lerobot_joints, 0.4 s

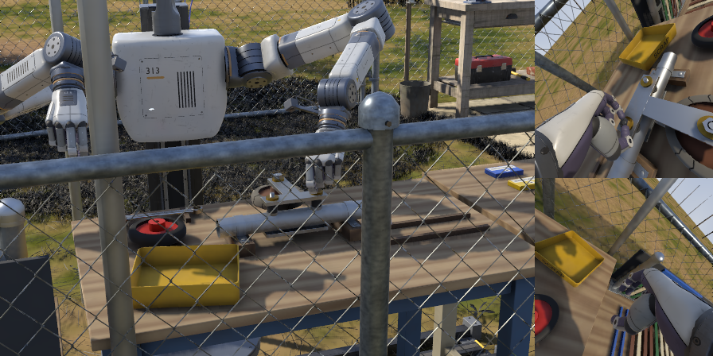R joints 82 44 -57 102 -121 95 -132, 604 -209 222, 0 0 -100, 100 -1 0, 48, tips 15 15 124, 24 78 125, 6 79 125, -10 40 66, -21 39 60. L joints 130 55 -144 104 101 -31 11, 578 278 103, 0 0 -100, -88 48 0, 5, tips 18 -33 106, 19 -61 109, 6 -45 63, -10 -43 56, -22 -42 51. Torso joints 594. Base. Camera 2090 -86 651, -94 16 -31, 17 98 -2
{"right_j1.pos": 81.5, "right_j2.pos": 43.6, "right_j3.pos": -56.9, "right_j4.pos": 102.0, "right_j5.pos": -121.0, "right_j6.pos": 94.7, "right_j7.pos": -132.0, "right_grip.pos": 50, "right_thumb_x.pos": 15.1, "right_thumb_y.pos": 15.1, "right_thumb_z.pos": 124.1, "right_index_x.pos": 23.6, "right_index_y.pos": 78.2, "right_index_z.pos": 125.3, "right_middle_x.pos": 6.0, "right_middle_y.pos": 78.8, "right_middle_z.pos": 125.1, "right_ring_x.pos": -10.1, "right_ring_y.pos": 40.0, "right_ring_z.pos": 66.4, "right_little_x.pos": -21.3, "right_little_y.pos": 39.0, "right_little_z.pos": 59.6, "left_j1.pos": 130.0, "left_j2.pos": 54.7, "left_j3.pos": -143.6, "left_j4.pos": 103.7, "left_j5.pos": 101.1, "left_j6.pos": -30.7, "left_j7.pos": 10.8, "left_grip.pos": 5, "left_thumb_x.pos": 17.7, "left_thumb_y.pos": -32.8, "left_thumb_z.pos": 106.0, "left_index_x.pos": 18.8, "left_index_y.pos": -60.6, "left_index_z.pos": 108.5, "left_middle_x.pos": 6.3, "left_middle_y.pos": -44.6, "left_middle_z.pos": 62.6, "left_ring_x.pos": -9.8, "left_ring_y.pos": -42.6, "left_ring_z.pos": 56.1, "left_little_x.pos": -22.0, "left_little_y.pos": -41.6, "left_little_z.pos": 51.3, "t1.pos": 594.4, "forward.pos": 0.0, "left.pos": 0.0, "turn_left.pos": 0.0}

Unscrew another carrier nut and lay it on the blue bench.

{"right_j1.pos": 81.6, "right_j2.pos": 43.6, "right_j3.pos": -56.9, "right_j4.pos": 101.9, "right_j5.pos": -120.9, "right_j6.pos": 94.8, "right_j7.pos": -132.1, "right_grip.pos": 51, "right_thumb_x.pos": 15.3, "right_thumb_y.pos": 14.8, "right_thumb_z.pos": 124.2, "right_index_x.pos": 23.6, "right_index_y.pos": 78.4, "right_index_z.pos": 125.3, "right_middle_x.pos": 5.9, "right_middle_y.pos": 78.8, "right_middle_z.pos": 125.1, "right_ring_x.pos": -10.1, "right_ring_y.pos": 40.1, "right_ring_z.pos": 66.6, "right_little_x.pos": -20.6, "right_little_y.pos": 39.1, "right_little_z.pos": 59.7, "left_j1.pos": 126.8, "left_j2.pos": 53.3, "left_j3.pos": -137.0, "left_j4.pos": 111.1, "left_j5.pos": 68.5, "left_j6.pos": -48.3, "left_j7.pos": 68.4, "left_grip.pos": 0, "left_thumb_x.pos": 18.6, "left_thumb_y.pos": -38.2, "left_thumb_z.pos": 104.0, "left_index_x.pos": 19.3, "left_index_y.pos": -52.9, "left_index_z.pos": 104.8, "left_middle_x.pos": 6.3, "left_middle_y.pos": -44.7, "left_middle_z.pos": 62.5, "left_ring_x.pos": -9.8, "left_ring_y.pos": -42.7, "left_ring_z.pos": 55.8, "left_little_x.pos": -21.4, "left_little_y.pos": -40.8, "left_little_z.pos": 51.8, "t1.pos": 593.6, "forward.pos": 0.0, "left.pos": 0.2, "turn_left.pos": 0.0}
